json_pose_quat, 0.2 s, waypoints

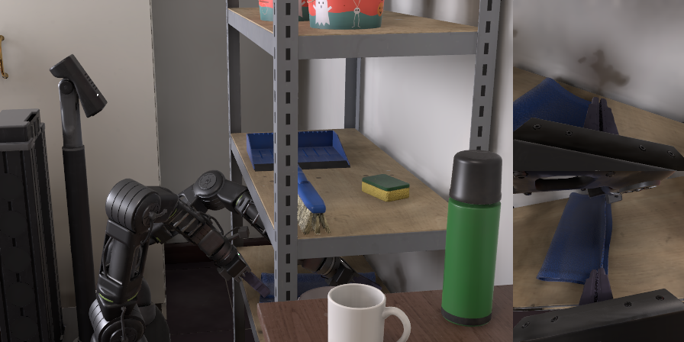R 431 17 508, 66 9 -75, 13 -99 0, 2. L 726 -16 507, 84 11 -53, 13 -99 1, 3. Camera 185 -1689 1334, 13 95 -28, 99 -14 -1
{"right": {"position": [0.431, 0.017, 0.508], "rotation": [0.024, -0.933, -0.061, -0.353], "gripper": 0.002}, "left": {"position": [0.726, -0.016, 0.507], "rotation": [0.029, -0.874, -0.058, -0.482], "gripper": 0.003}}

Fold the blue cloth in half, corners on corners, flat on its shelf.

{"right": {"position": [0.431, 0.016, 0.504], "rotation": [0.021, -0.936, -0.060, -0.346], "gripper": 0.030}, "left": {"position": [0.727, -0.018, 0.505], "rotation": [0.029, -0.876, -0.058, -0.478], "gripper": 0.030}}
